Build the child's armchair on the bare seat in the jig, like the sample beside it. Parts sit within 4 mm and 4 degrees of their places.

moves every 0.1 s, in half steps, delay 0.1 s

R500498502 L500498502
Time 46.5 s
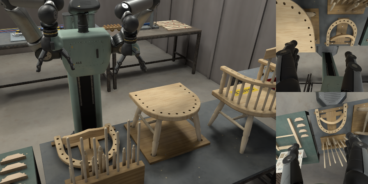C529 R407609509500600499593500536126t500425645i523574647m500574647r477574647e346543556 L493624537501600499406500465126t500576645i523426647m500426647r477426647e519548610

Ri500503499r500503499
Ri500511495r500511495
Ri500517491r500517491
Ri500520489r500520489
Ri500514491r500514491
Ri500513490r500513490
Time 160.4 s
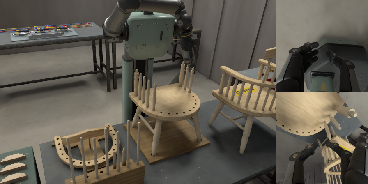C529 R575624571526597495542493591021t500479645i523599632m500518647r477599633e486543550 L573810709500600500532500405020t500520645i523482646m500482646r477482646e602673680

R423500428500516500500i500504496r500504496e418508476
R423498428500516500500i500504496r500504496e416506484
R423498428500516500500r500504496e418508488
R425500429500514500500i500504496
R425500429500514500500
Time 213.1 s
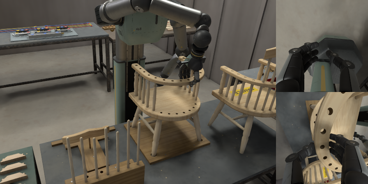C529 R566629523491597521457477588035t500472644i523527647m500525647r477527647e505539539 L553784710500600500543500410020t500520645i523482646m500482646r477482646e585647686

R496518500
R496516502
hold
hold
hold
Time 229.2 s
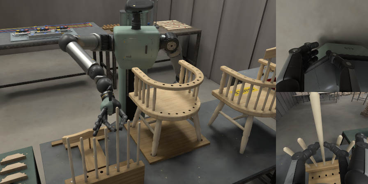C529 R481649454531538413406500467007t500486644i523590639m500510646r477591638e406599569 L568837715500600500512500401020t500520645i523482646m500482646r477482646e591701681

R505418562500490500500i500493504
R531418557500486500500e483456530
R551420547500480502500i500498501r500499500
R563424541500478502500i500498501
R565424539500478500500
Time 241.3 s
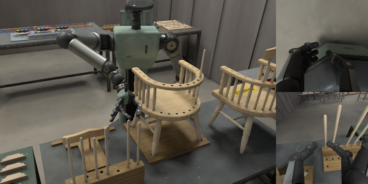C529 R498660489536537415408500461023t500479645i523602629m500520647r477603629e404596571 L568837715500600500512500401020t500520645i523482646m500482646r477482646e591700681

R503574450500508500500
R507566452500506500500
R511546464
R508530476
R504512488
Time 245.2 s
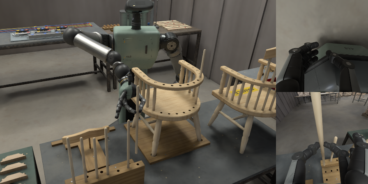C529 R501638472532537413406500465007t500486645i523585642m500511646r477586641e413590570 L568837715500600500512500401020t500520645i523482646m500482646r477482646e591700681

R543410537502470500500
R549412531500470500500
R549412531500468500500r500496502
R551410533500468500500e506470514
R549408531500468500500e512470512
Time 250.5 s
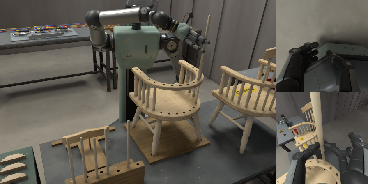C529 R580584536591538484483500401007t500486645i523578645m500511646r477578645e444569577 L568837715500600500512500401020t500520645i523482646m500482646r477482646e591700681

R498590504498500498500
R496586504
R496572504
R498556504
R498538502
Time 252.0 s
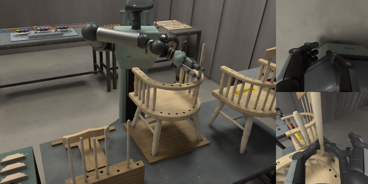C529 R580617537592535484483499401007t500486645i523578645m500511646r477578645e439584567 L568837715500600500512500401020t500520645i523482646m500482646r477482646e591700681

R498502502
hold
hold
R498504502
R498512502t500506498m500491497
R498516502t500502499m500497499
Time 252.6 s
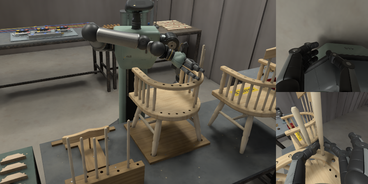C529 R580618537592535484483499401007t500486645i523578645m500511646r477578645e439585567 L568837715500600500512500401020t500520645i523482646m500482646r477482646e591700681

R498514502t500499500m500501500
hold
Rt500499500
R498496502t500499500m500500499
Rt500496500i500502499m500503500r500502499
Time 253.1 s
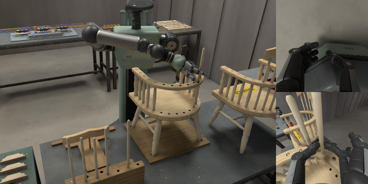C529 R580621537592535484483499401010t500485645i523578645m500513647r477578645e439587566 L568837715500600500512500401020t500520645i523482646m500482646r477482646e591700681

Rt500493500i500509496m500507500r500509495
R494496502t500495500i500514493m500507500r500514492
R480496504i500517490m500505500r500516490
R460494507i500514490m500502500r500513491
R438492509500502500500i500511491r500511492
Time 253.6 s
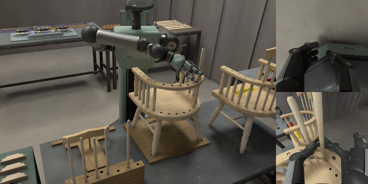C529 R578621537592535484483499401022t500479645i523590639m500519646r477590639e438586566 L568837715500600500512500401020t500520645i523482646m500482646r477482646e591700681

R422490504500508500500i500508494r500508494
R410492492500516500500r500506496
R404494480500524500500
R400494474502530502500r500501499
R402496474502530502500e433484533
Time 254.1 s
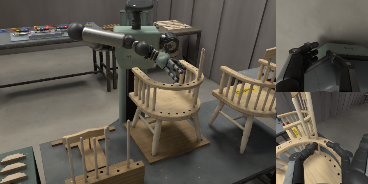C529 R557619535590535473471499404023t500479645i523603629m500520646r477602630e418585571 L568837715500600500512500401020t500520645i523482646m500482646r477482646e591700681

R402496474500530500500r500502498e435488535
R402496474500530500500e437494535
R401496472502530502500e441496535
R403494472502530502500e445496537
R406498474500530500500e451498535
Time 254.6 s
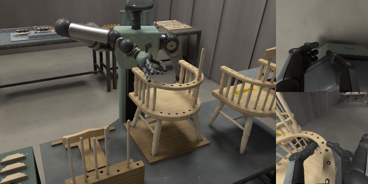C529 R530618526578536449445500416023t500479645i523602630m500520646r477601631e400582580 L568837715500600500512500401020t500520645i523482646m500482646r477482646e591700681

R405502470500530500500
R409508464500528502500
R413518458500528502500
R423530452500524500500
R431544447502522500500e476526506
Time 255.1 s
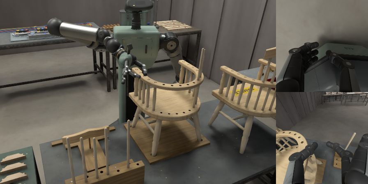C529 R504620516561536430425500434023t500479645i523602630m500520646r477601631e388585588 L568837715500600500512500401020t500520645i523482646m500482646r477482646e591700681

R441554443502518500500e488528496
R451560441500514502500e490534490
R455566439500512502500e494538486
R457564439500512500500e496536486
R457564439498512500500e498536484
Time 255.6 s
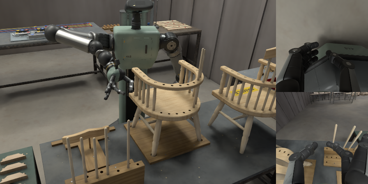C529 R489634501550537422416500446023t500479645i523602630m500520646r477601631e384594586 L568837715500600500512500401020t500520645i523482646m500482646r477482646e591700681

R459566441498510500500e502536482
R457568439500510500500e506534482
R457568437500512500500
R459564439500512500500
R459566439500512500500
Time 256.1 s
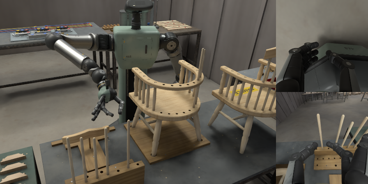C529 R476655482541538417410500456023t500479645i523602630m500520646r477601631e385603581 L568837715500600500512500401020t500520645i523482646m500482646r477482646e591700681

R461564441500510500500
R461566439500510500500
R475562441498508500500
R487560446498506500500
R501544460500504500500
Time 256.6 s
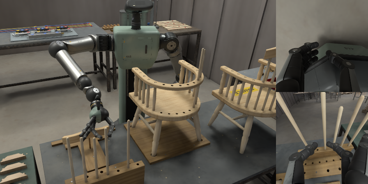C529 R466673464532538413406500465023t500479645i523602630m500520646r477601631e391613574 L568837715500600500512500401020t500520645i523482646m500482646r477482646e591700681

R506528476
R506512490
hold
hold
hold
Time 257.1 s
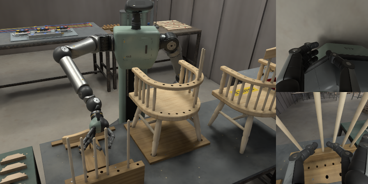C529 R466681457531538413406500466023t500479645i523602630m500520646r477601631e397618570 L568837715500600500512500401020t500520645i523482646m500482646r477482646e591700681

hold
R502498500
hold
R502498502
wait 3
R502496490
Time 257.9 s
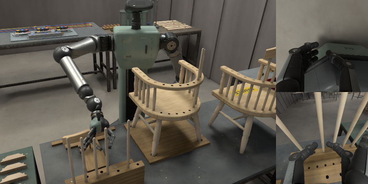C529 R467681457531538413406500467023t500479645i523602630m500520646r477601631e397618570 L568837715500600500512500401020t500520645i523482646m500482646r477482646e591700681

R506496478t500501500m500499500r500502498
R511498470498502500500t500502500m500498500
R511498466t500505499i500498501m500493498r500500499
R511498470t500501500i500500499m500499500r500502498
R508498480t500503499i500500499m500496499
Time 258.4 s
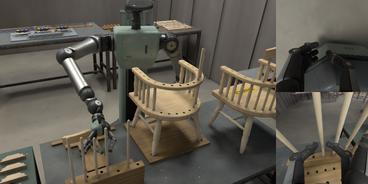C529 R468681452530537412406500467021t500480645i523602630m500518646r477600631e403620567 L568837715500600500512500401020t500520645i523482646m500482646r477482646e591700681

R504496490t500500501i500503497m500501501
Rt500504501m500497501
R498496500
Rt500505500m500496500
Rt500506500m500495500
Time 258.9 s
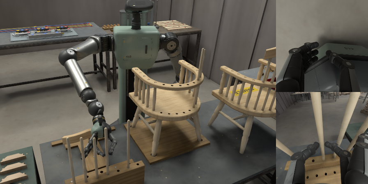C529 R470680448530537412405500467013t500484645i523598633m500514647r477599632e405620566 L568837715500600500512500401020t500520645i523482646m500482646r477482646e591700681

Rt500506500m500495500
Rt500503499m500496499
R500494502t500505497i500502498m500491496r500501499
R500474502t500508495i500498501m500486493r500497502
R500446502i500495504m500487494r500494505e494466506
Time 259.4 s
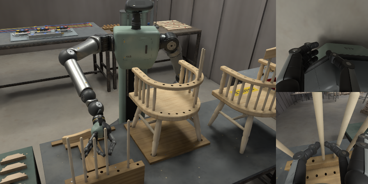C529 R470680448530537412405500467008t500487646i523598633m500513647r477599632e405620566 L568837715500600500512500401020t500520645i523482646m500482646r477482646e591700681

R498416502t500510496i500495504m500486494r500494505
R500396502i500497502r500496503
R500390502t500509497i500498501r500497502
R498390506
R487400526i500497502r500498501
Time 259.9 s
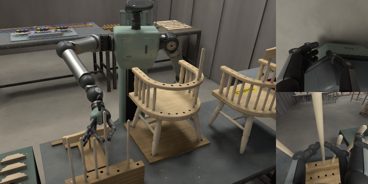C529 R470658448530537412405500467006t500487645i523590639m500512646r477591639e403608569 L568837715500600500512500401020t500520645i523482646m500482646r477482646e591700681

R483412548i500495503r500498501
R495420560500496500500r500497502
R517418564500490500500r500496502
R543426555502486500500i500497501r500496502e490462522
R565428545502482500500e508460512
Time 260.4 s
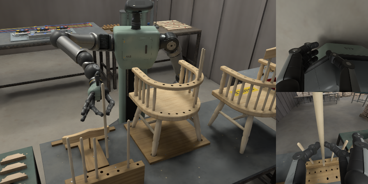C529 R469634460533537413407500464007t500487645i523585642m500512646r477587641e393597577 L568837715500600500512500401020t500520645i523482646m500482646r477482646e591700681

R573432541500482500500i500497501r500497502e518464504
R571432539500482500500i500496502r500496502
R571430539500482500500i500495502
R571428541500482500500r500499500
R571432541500482500500r500499500
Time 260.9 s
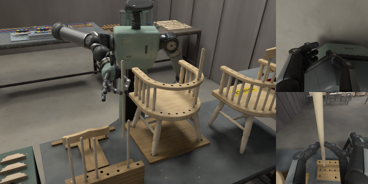C529 R488615472547537420414500449007t500487645i523580644m500512646r477581644e397587579 L568837715500600500512500401020t500520645i523482646m500482646r477482646e591700681

R571430541500480500500r500498500
R573430541500480500500
R571430541500482500500r500498501
R571428541500482498500
R569428539500482498500e540466503
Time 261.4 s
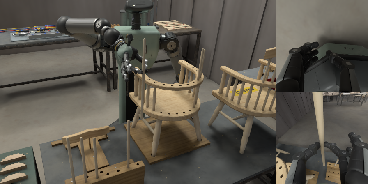C529 R508596483561538430424500435006t500487645i523578645m500512646r477578644e405578579 L568837715500600500512500401020t500520645i523482646m500482646r477482646e591700681

R569432539500482500500
R573430541500480500500
R573436541500482500500
R575436543498482500500
R581446548498484500500
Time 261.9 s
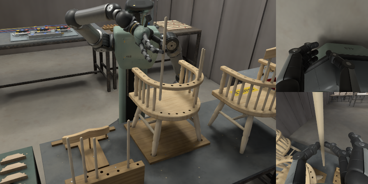C529 R529578494572538441437500422006t500487645i523578645m500512646r477578645e418570580 L568837715500600500512500401020t500520645i523482646m500482646r477482646e591700681

R583460550500484498500
R589474552500486498500
R589486550500488500500
R593494554500488500500
R591500552498488498500
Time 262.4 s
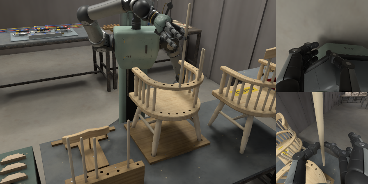C529 R553569507579538452449500414006t500487645i523578645m500512646r477578645e434565581 L568837715500600500512500401020t500520645i523482646m500482646r477482646e591700681

R589502552498490498500
R587502550500490500500
R571502543500492500500
R549500531500494498500
R520498516
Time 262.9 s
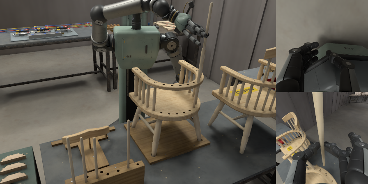C529 R577570521584538460457500410006t500487645i523578645m500512646r477578645e451564582 L568837715500600500512500401020t500520645i523482646m500482646r477482646e591700681

R502498506
hold
hold
hold
hold
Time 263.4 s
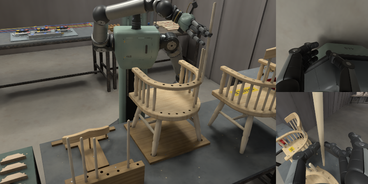C529 R580570522584537461458500409006t500487645i523578645m500512646r477578645e453565582 L568837715500600500512500401020t500520645i523482646m500482646r477482646e591700681

R496498502
R494498502
hold
hold
hold
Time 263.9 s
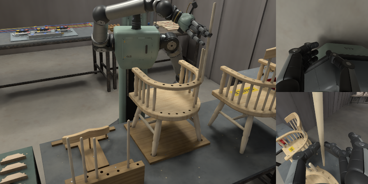C529 R580570522584537461458500409006t500487645i523578645m500512646r477578645e452565582 L568837715500600500512500401020t500520645i523482646m500482646r477482646e591700681

R486500512
R472500521
R463498525
R463502527500500502500
R476506520
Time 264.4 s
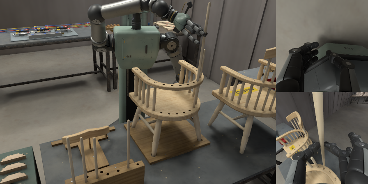C529 R575570527584537461458500409006t500487645i523578645m500512646r477578645e446564582 L568837715500600500512500401020t500520645i523482646m500482646r477482646e591700681

R488510512
R494512504
R498512502
R498512502
R496510502
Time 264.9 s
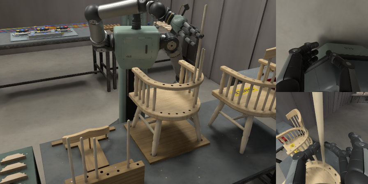C529 R573574528584538461458500409006t500487645i523578645m500512646r477578645e442564581 L568837715500600500512500401020t500520645i523482646m500482646r477482646e591700681

R496506502
hold
hold
hold
R498512502
R498532504
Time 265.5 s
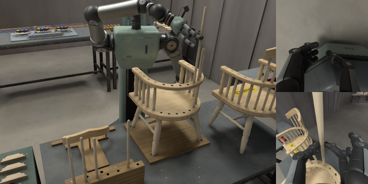C529 R572575528584538461458500409006t500487645i523578645m500512646r477578645e441564581 L568837715500600500512500401020t500520645i523482646m500482646r477482646e591700681

R500554504498500500500
R500572504
R502586504
R502588506498500502500
R500588506
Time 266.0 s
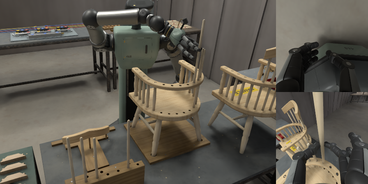C529 R573589529584537461458499409006t500487645i523578645m500512646r477578645e439570576 L568837715500600500512500401020t500520645i523482646m500482646r477482646e591700681

R500572504e500524484
R500556504
R500536504
R498518504
hold
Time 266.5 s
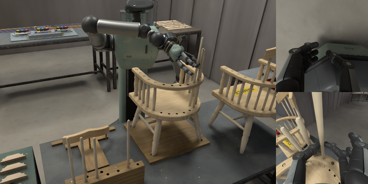C529 R574610529584538460458498409006t500487645i523578645m500512646r477578645e439577572 L568837715500600500512500401020t500520645i523482646m500482646r477482646e591700681

hold
hold
hold
R496506502498500500500
R494514504498500498500
R494520502
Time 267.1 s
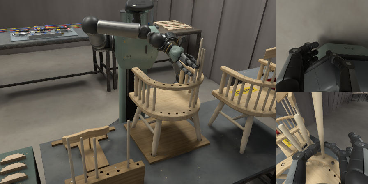C529 R574611529584538460458497409006t500487645i523578645m500512646r477578645e439577572 L568837715500600500512500401020t500520645i523482646m500482646r477482646e591700681

R496522502
R498522502
R498520502
R498512502
hold
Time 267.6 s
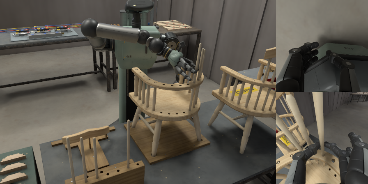C529 R573617529584537460458497409006t500487645i523578645m500512646r477578645e438580570 L568837715500600500512500401020t500520645i523482646m500482646r477482646e591700681

hold
R498506504
R498514502t500506498m500489495
R498516502t500502499m500496498
R498512502t500499500m500501500
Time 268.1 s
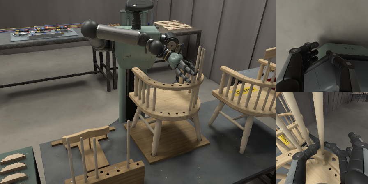C529 R573620529584537460458497409007t500487645i523578645m500512647r477578645e438581569 L568837715500600500512500401020t500520645i523482646m500482646r477482646e591700681

hold
Rt500499500
Rt500499500m500501500
Rt500497500m500503500
Rt500492500i500508496m500507500r500508496
R496496504t500493500i500514492r500514492
R482494510t500495500i500514492m500503500r500517490
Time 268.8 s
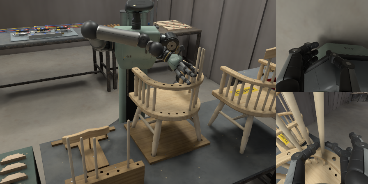C529 R573621529584537460458497409018t500482645i523581643m500518647r477581644e438582569 L568837715500600500512500401020t500520645i523482646m500482646r477482646e591700681

R464492515498500498500i500516490r500513491
R442490519498502498500i500512491r500512492
R424490516500506500500i500510493r500508493
R412490502502514500500r500506495
R402494486502522500500e432486525
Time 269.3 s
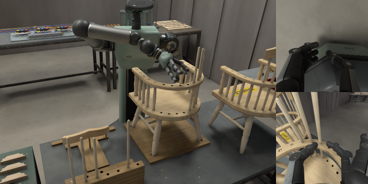C529 R559620533583536457455497411023t500479645i523601631m500519647r477600631e427581570 L568837715500600500512500401020t500520645i523482646m500482646r477482646e591700681

R400496476500524500500i500501499e435488527
R400496476500524500500r500501499e435492529
R402496476502524500500
R400494474500526500500
R400496474500526500500
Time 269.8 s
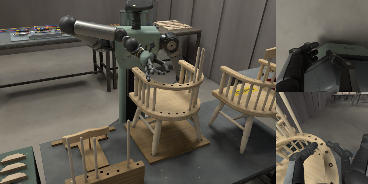C529 R535619526572536441438498422023t500479645i523602629m500519647r477602629e408579578 L568837715500600500512500401020t500520645i523482646m500482646r477482646e591700681

R402498476502526500500
R407504470502526502500e455502527
R411514464500524502500e462506523
R419528454500524500500
R429548449500522500500
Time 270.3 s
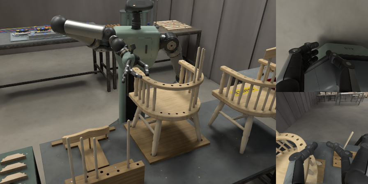C529 R506621516555537425419499441023t500479645i523603629m500519647r477602629e394580585 L568837715500600500512500401020t500520645i523482646m500482646r477482646e591700681

R449562443500518500500
R465570441500514500500
R475576441500512500500e507538474
R479578442500510500500e513538472
R481578442500510500500e515542470
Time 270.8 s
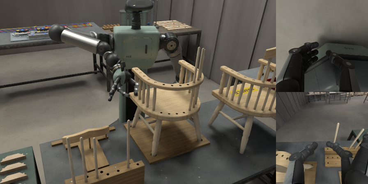C529 R494639499543537418412499453023t500479645i523603629m500519647r477602629e392590581 L568837715500600500512500401020t500520645i523482646m500482646r477482646e591700681

R481578442500510500500e515544472
R479580442500510500500e519542472
R481578442498510500500
R483574444498510500500
R483578442500508500500
